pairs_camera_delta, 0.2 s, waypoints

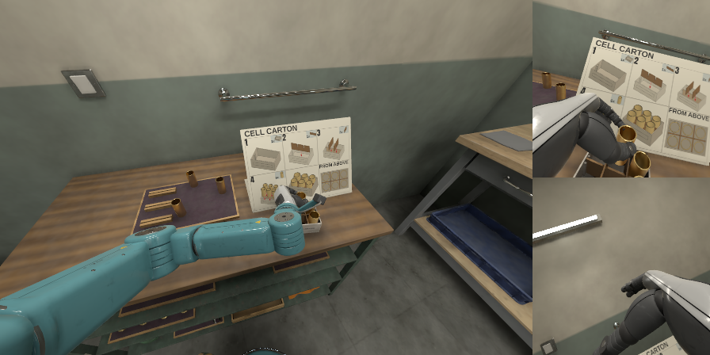R 47 -215 169, -84 -12 52, 37 -83 41, 96, tips 15 -12 123, 21 106 124, 4 106 125. L 107 62 566, 63 10 77, 62 53 -58, 15, tips 15 -26 124, 16 -68 125, 6 -44 63. Base. Camera 545, 0 -74 -67

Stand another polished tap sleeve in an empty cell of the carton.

R: position x=+0 y=+0 z=+0 | L: position x=+0 y=+10 z=+9 grip=-15 thumb thumb_x=+1 thumb_y=-13 thumb_z=-3 index index_x=+1 index_y=+12 index_z=-3 middle middle_x=+0 middle_y=+0 middle_z=+0 | base forward=+0 left=+0 turn_left=+0.0
